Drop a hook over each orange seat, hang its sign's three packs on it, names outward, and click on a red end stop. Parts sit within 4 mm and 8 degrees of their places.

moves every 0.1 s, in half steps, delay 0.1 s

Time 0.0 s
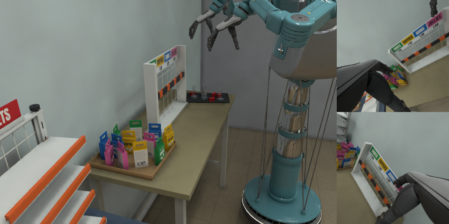C524 R544564637500600500400500506096t515488623i521606624m504606625e599540698 L559564559500600500600500494096t515512623i521394624m504394625e606539491

hold
L500502498500504498500
L503504494500510496500
L506512480499518492500
L509524465499524488500
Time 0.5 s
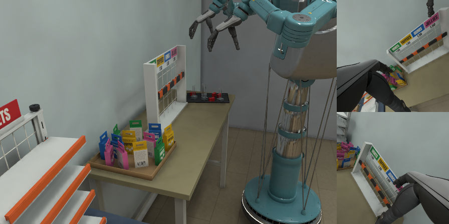C524 R544564637500600500400500506096t515488623i521606624m504606625e599540698 L559565558502600500599498489096t515512623i521394624m504394625e607538490

L512536449501530486500
L516544437503532488500
L518550427505532488500
L519554421507534491500
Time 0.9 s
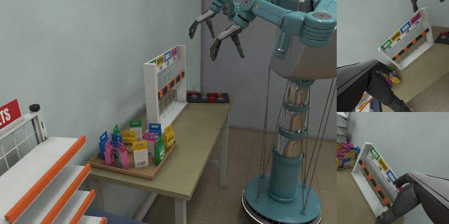C524 R544564637500600500400500506096t515488623i521606624m504606625e599540698 L563573547511599499594489468096t515512623i521394624m504394625e618537481

L519556417506532495500
L519558415506530497500
L518558413508530499500
L514558413508528503500
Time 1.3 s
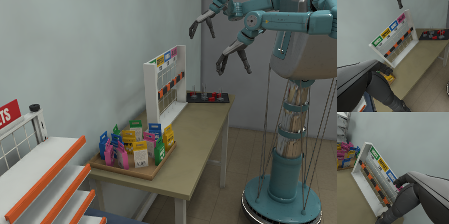C524 R544564637500600500400500506096t515488623i521606624m504606625e599540698 L567585529516599501583487446096t515512623i521394624m504394625e635531472

L513558415505526506500
L515558417503522508500
L513558419503520510500
L513558423501518514500
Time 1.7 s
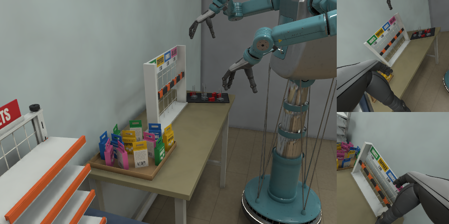C524 R544564637500600500400500506096t515488623i521606624m504606625e599540698 L570597511512599503573494432096t515512623i521394624m504394625e643525470

L509548439497516516500
L508532459493512515500
L504518480495506512500
hold
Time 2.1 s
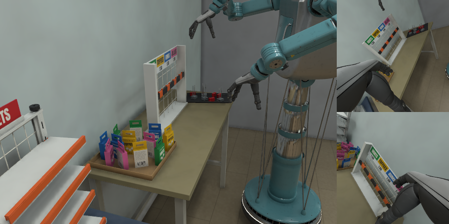C524 R544564637500600500400500506096t515488623i521606624m504606625e599540698 L571606500501600500567500426096t515512623i521394624m504394625e646524469

hold
L500500500
Rm500498500
Ri498500500m500481499
Ri496500500m500456485
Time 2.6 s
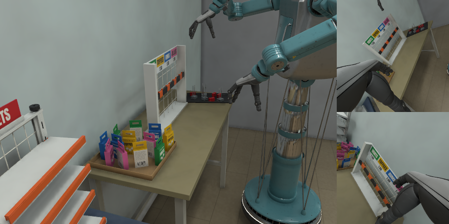C524 R544564637500600500400500506096t515488623i521606624m504605625e599540698 L571606499500600500567500425096t515512623i521394624m504394625e646524469

Ri495500500m501444462
Rm502458456
Ri498500500m502481468
hold
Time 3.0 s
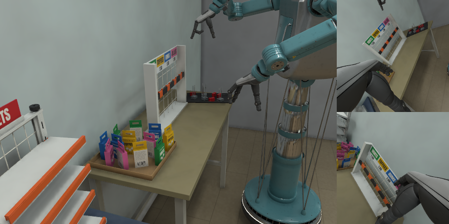C524 R544564637500600500400500506072t515488623i516604624m505546586e599540698 L571606499500600500567500425096t515512623i521394624m504394625e646523469

Rm501498493
Ri499499500m500500495
R501510508500502500500t500506501i499494501
R502526520498508502500t500511501i500489501
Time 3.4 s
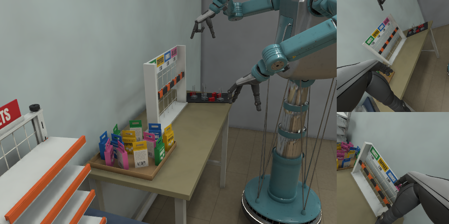C524 R544564637500600500400500506071t515488623i515604624m506543575e599540698 L571606499500600500567500425096t515512623i521394624m504394625e646524469

R503550534496514502500t500512501i500486501
R506568549494518501500t500513500i500487500
R511580559494522503500t500512500i500487500
R515584562494526503500t500513500i500488500
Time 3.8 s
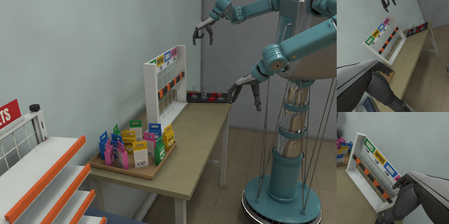C524 R545576645499600497401499517048t515503624i515588625m506544574e603545703 L571606499500600500567500425096t515512623i521394624m504394625e646524469

R515586562492530503500t500513500i500488500
R515586562492534503500t500511500i500495500e549532534
R517586564492534503500t500503500i500495500
R519584564492534503500t500502500
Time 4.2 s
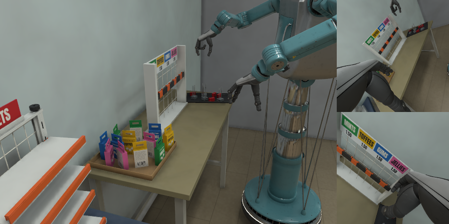C524 R548594658495600492408498539028t515517624i515576625m506544574e614554712 L571606499500600500567500425096t515512623i521394624m504394625e646524469

R519584564492534505500t500502500i500498500
R517584564492536505500t501508499i501492499m500500499
R516584566492534505500t500502500i500499500m500499500
R516582568491534507500t500506499i500494499m500500499e543518516
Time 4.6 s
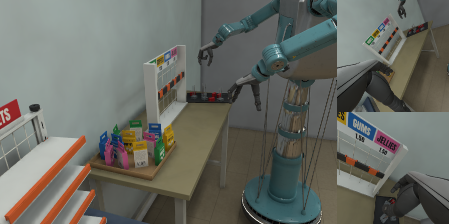C524 R551612671489599487421499561021t516521624i516571625m506544574e625560716 L571606499500600500567500425096t515512623i521394624m504394625e646524469

R514582565491532509500t499498500i499504500m500500501e539516511
R512584565491532509500e536522503
R511586559493530511500e531526495
R507586553495528514500e523530488
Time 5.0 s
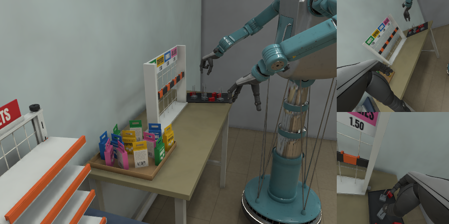C524 R554630686480597485437499578022t515521624i515573625m506543574e634564719 L571606499500600500567500425096t515512623i521394624m504394625e646523469

R505576539497522512500
R504562522497518510500
R501538510499512508500
R502516502
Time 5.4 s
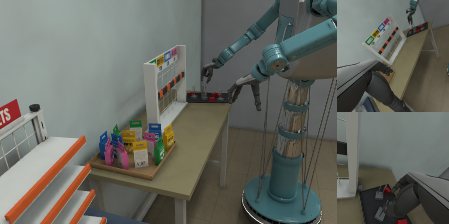C524 R555644693470594486450497587023t515520624i515574625m506543575e637570715 L571606499500600500567500425096t515512623i521394624m504394625e646524469

hold
hold
R500504500
R500520502
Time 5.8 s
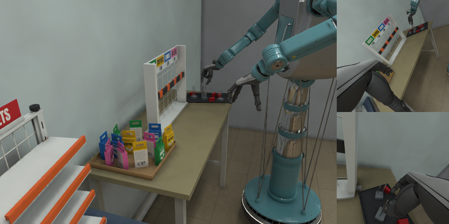C524 R555645693468594487451496587023t515520624i515574625m506543575e638572714 L571606499500600500567500425096t515512623i521394624m504394625e646524469

R498540502
R498560502
R500574500
R500574500e487524461
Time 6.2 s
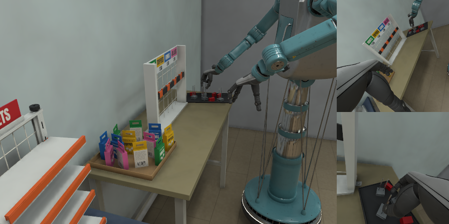C524 R554655693469594487451496587023t515520624i515574625m506543575e637575710 L571606499500600500567500425096t515512623i521394624m504394625e646524469

R500566500t500502500i500499500
R498552500t500504500i500497500m500500499
R502540500t501514498i501487498m500500497
R500520500t500500501i500500501m500500499
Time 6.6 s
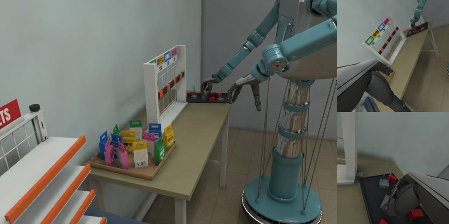C524 R554668693469594487451496587020t515523624i515572625m506543574e635580702 L571606499500600500567500425096t515512623i521394624m504394625e646524469

R500506500t501510498i501491498m500500499
Rt499493501i499505501m500500502
Rt500495500
Rt499495501i499504501
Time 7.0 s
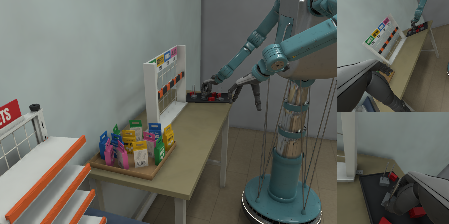C524 R555670693468594487451496587014t515526624i515568625m506543573e634581700 L571606499500600500567500425096t515512623i521394624m504394625e646524469

Rt500505500i500496500m500500499
Rt501511498i502490498m500500497
Rt500505500i500495500m500501500
Rt500500501i500499500m500500501
